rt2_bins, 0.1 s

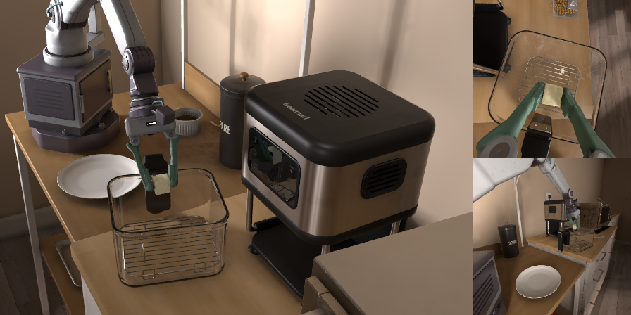R 428 -457 954, 31 -36 -88, -86 -51 -9, 25. Camera 782 -1328 1548, -21 84 -50, 96 26 4

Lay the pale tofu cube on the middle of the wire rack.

0 133 124 116 131 133 128 191
